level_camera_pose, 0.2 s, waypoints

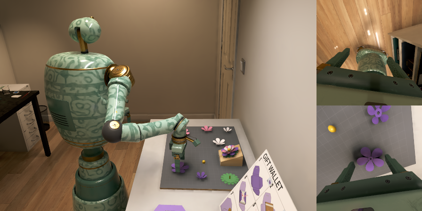R 64 750 1041, 1 100 0, -29 0 -96, 89. L -298 856 1700, 0 100 0, 82 0 -57, 110. Base. Camera 1611, -2 40 92, 100 5 0
R516688510501600500471500404089 L425714675500600500582500443110 B500500500

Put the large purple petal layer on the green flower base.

R516690510501600500471500404089
